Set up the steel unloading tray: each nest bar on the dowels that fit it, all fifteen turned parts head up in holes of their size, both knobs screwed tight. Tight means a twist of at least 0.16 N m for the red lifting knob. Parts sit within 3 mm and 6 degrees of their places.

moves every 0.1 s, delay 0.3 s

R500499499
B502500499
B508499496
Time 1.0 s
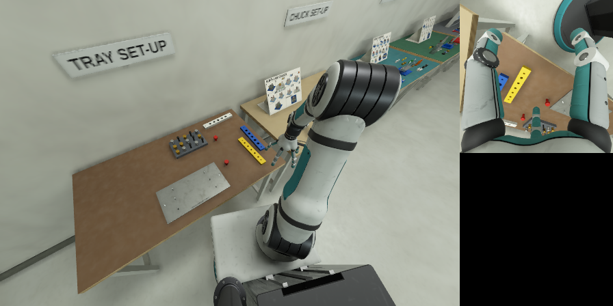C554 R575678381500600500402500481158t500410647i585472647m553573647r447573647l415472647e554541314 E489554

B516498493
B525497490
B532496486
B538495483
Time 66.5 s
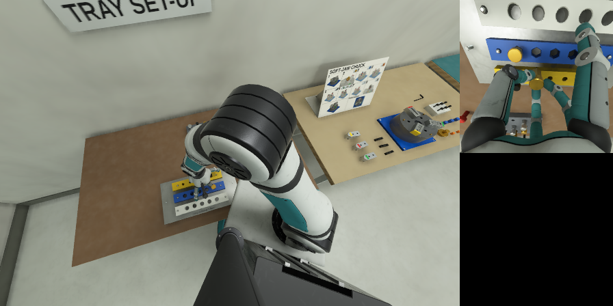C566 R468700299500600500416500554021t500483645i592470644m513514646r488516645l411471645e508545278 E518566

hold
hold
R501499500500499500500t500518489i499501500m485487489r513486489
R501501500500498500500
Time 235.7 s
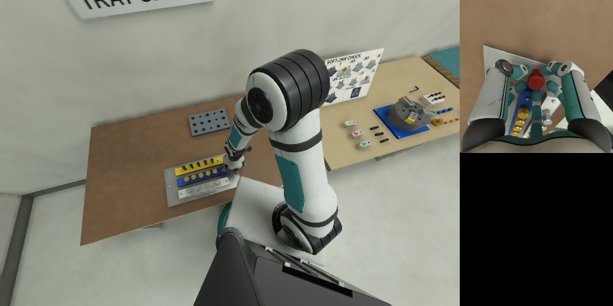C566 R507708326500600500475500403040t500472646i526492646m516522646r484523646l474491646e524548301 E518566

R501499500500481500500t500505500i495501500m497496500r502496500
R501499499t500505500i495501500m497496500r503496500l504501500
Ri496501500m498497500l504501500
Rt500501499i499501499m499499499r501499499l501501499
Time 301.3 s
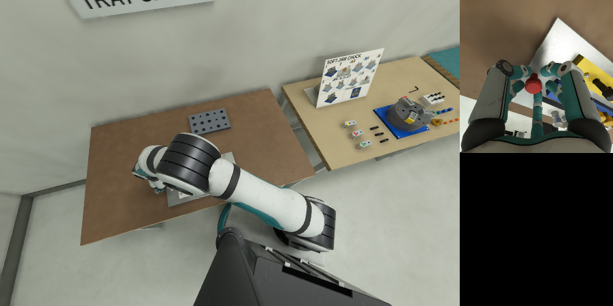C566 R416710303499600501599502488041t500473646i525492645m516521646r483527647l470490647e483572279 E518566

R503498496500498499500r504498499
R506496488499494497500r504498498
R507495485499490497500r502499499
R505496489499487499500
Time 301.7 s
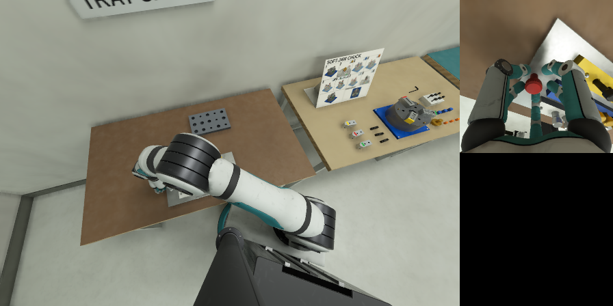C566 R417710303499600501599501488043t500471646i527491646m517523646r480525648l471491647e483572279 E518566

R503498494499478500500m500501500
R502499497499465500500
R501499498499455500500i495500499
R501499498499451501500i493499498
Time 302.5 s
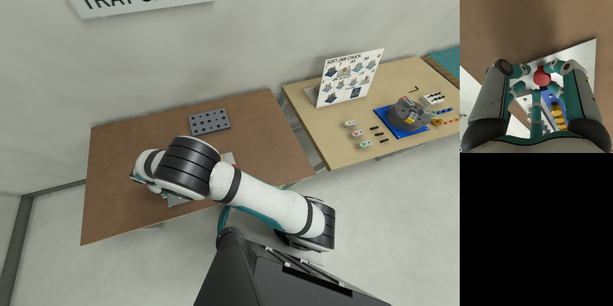C566 R419708297502600499581499559042t500471647i531491647m517525646r483524646l472491646e484570276 E518566

R501499499500503500500m502494500
Rm502493499
hold
Ri497502499m501492498
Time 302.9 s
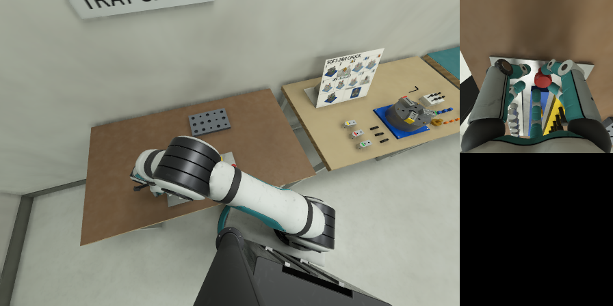C566 R419708297502600500556499583044t500471647i527490646m516527647r483524646l472491646e483570276 E518566

hold
R500500501500500501500m501491498
R499501504500500502500
R498501505500502502500i497503499m501491497
R497501506500503501500i499503499
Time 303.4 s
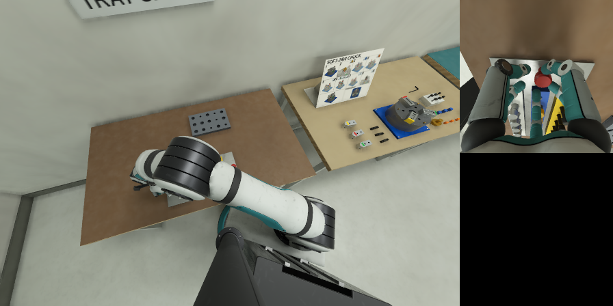C566 R419708297502600500557499582044t500471647i527490647m517527648r483524646l472491646e483570276 E518566

R498500504500503500500m499495498
R500500502500502500500i502499501m498499500
Ri503498501m499504501
Rm499506502
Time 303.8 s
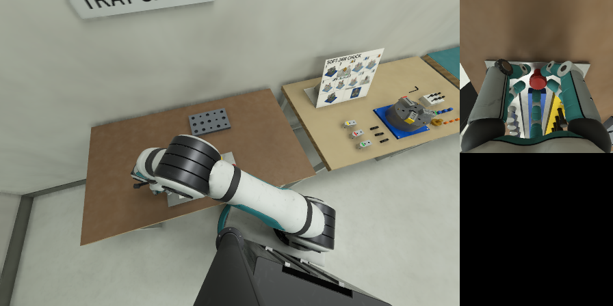C566 R417709300500600500560500580040t500471647i525493645m518518645r483524646l472491646e483571277 E518566

hold
Rt500504500i497501500m497499501r501498501l503501500
Rt500505500i496502500m497496500r503495500l504502500
Rt500505500i496502500m497496500r503496500l504502500
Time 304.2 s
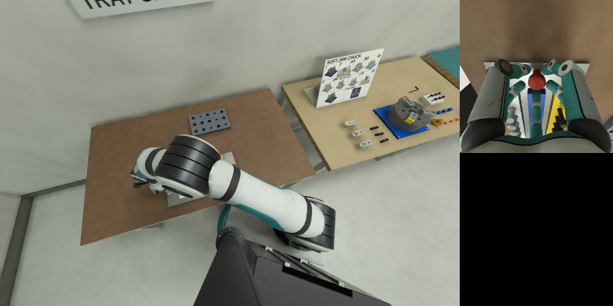C566 R417709300500600500560500580041t500471647i527491646m517522646r483524646l472491646e483571278 E518566

Rt500505500i495502500m497495500r503496500l505502500
Rt500504500i495501500r503496500l505501500
Rt500501500i498500500m499499499r501498500l502500500
Rt500507496i491503495m493490494r506491495l509503495
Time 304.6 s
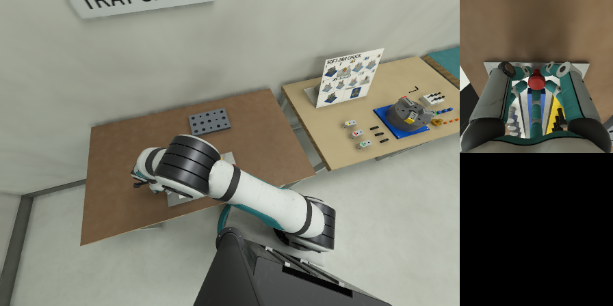C566 R417709300500600500560500580031t500477647i523493647m514519647r486520647l476493647e483571278 E518566

Rt500513492i482506489m488483488r511485489l517506489
R501499500500502500500t500512494i484505491m489484490r511486490l516505491
R501498500500506500500t500511494i484505491m489485490r511486490
R501498499500509500500t500513493i482506489m487483488r512484489l518506490
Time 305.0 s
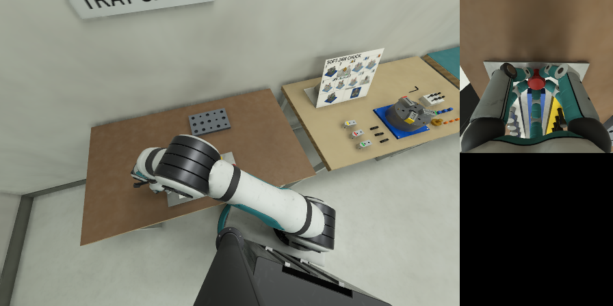C566 R417709300500600500560500580027t500479646i520493646m513518647r487518646l479493646e483571278 E518566

R501498499500509501500i481507488r511483488
R501498500500509501500t500516491i478509486m483481485r512480486l521506487
R501498500500510500500t500518489i476511483m481479482r513477483l524506485
R501498500500508500500t500520488i473512481m478477480r514474481l527506483
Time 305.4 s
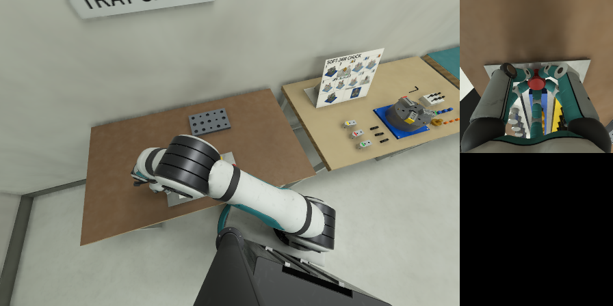C566 R417709300500600500567500574026t500480645i520493646m514516646r489518646l480495645e483571277 E518566

Ri474513481l526504483
Rt500520488i473514480m476478479r513473481l527503483
Ri473515480
hold
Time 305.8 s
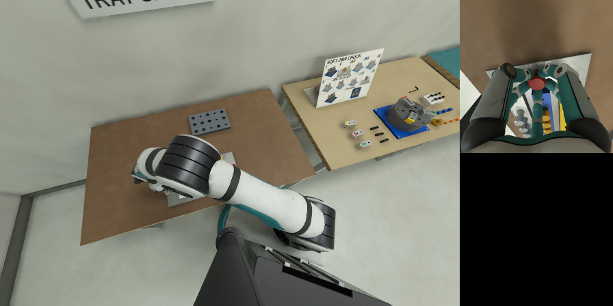C566 R417709300500600500575500566026t500480645i519491645m516515646r490519645l481496645e483571278 E518566

Ri474516480m475479479r512473481l527502483
hold
hold
Ri474517480m474480479r511472481l527501483
R500497500
hold
Rt501520488i475518480m474480479r511472481l528500483
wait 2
R501496500t500510495i486508492m487488492r507485492l515501493
Rt500499500i499500500m500499500r501500500l501500500
R501496500i501500500m500501500r499500500l499500500
R501496500r499500499
R501497500t500500499i500501499m500500499
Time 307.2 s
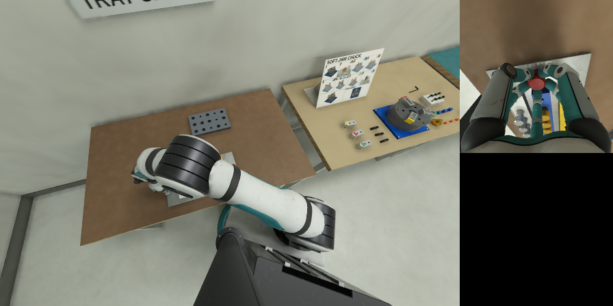C566 R417709300500600500575500566027t500479646i520491646m516516647r490519646l480496646e483571277 E518566

Rt500499499i501500499m500500499r500500499l500499499
Rt500495499i505499499m502504499r498503499l496498499
Rt500494501i506499500m502507500r496504500l494497500
Ri505500501m501506500r495503501l495497501
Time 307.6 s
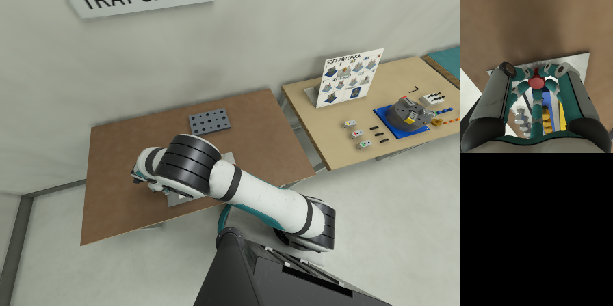C566 R417708300499600500576500566031t500478645i521491646m517517646r488521646l478495646e484571277 E518566

Rt500497501i503500501
Rt500498501
R502501499i501500501
hold
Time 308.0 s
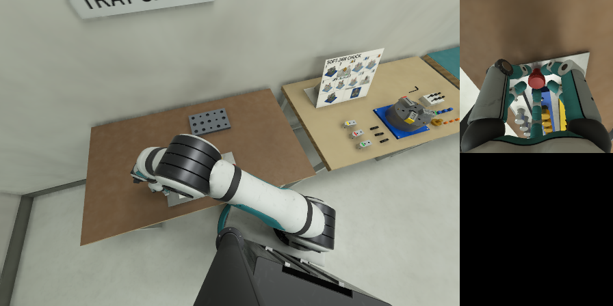C566 R417708300500600500576500565042t500472646i527491646m518523646r483524646l473492646e484570277 E518566

hold
hold
R501482500t500496500i504499500m501503501r498503501l496498501
R501464500t500493500i507498500m504506501r496506501l493497501
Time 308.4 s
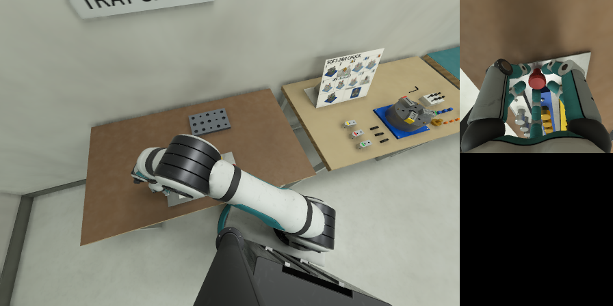C566 R417709300500600500576500565043t500470647i528490647m518524646r483524646l473492646e483571277 E518566

R504452499t500490500i510497500m505508500r494508500l490496500
R509449498t500490500i511497500m506509500r493509500l489496500
R516450495t500489500i511497500m507510500r493509500l489496500
R523453493t500489500i511497500m507510500r493509500l489497500
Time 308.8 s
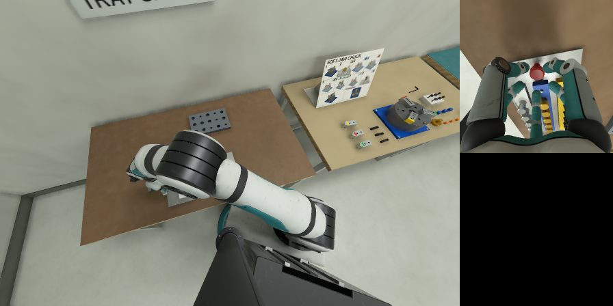C566 R418696300499600500576500565055t500464647i534489647m521528647r479529647l467489647e489563276 E518566

R525459492t500490500i510497500m506509500r494509500l490497500
R522466493m504506500
R513480496
hold
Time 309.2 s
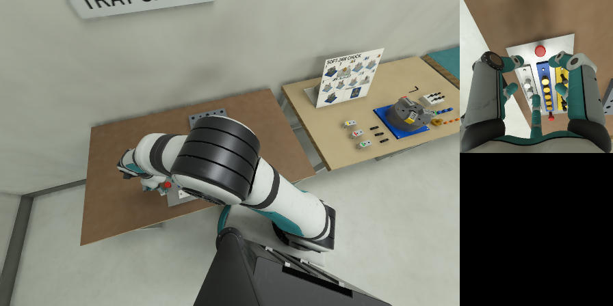C566 R425678297499600500576501565080t500451647i545485647m528539647r472538647l455485647e498551273 E518566

hold
hold
hold
hold
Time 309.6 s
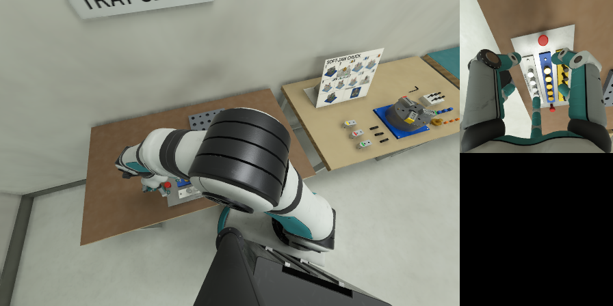C566 R429671296499600500576500565089t500447647i550484647m531543647r469543647l450484647e505545270 E518566

hold
hold
hold
hold
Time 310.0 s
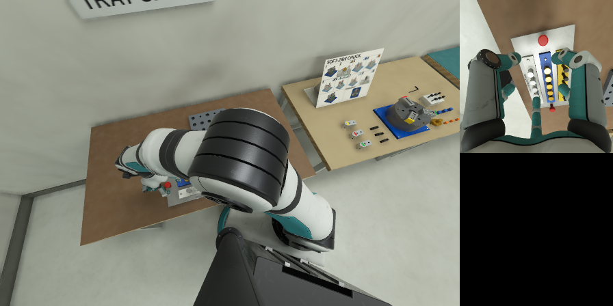C566 R429671296500600500576500565090t500447647i550484647m531543647r469543647l450484647e505545270 E518566

hold
hold
hold
hold
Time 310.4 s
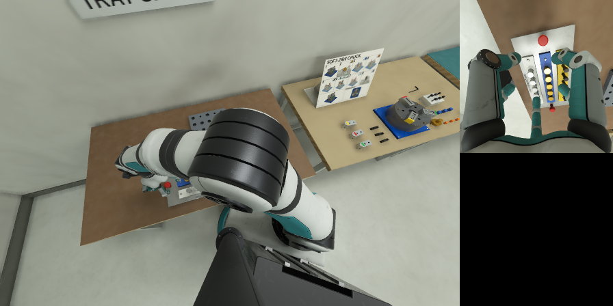C566 R429671296500600500576500565090t500447647i550484647m531543647r469543647l450484647e505545270 E518566

done
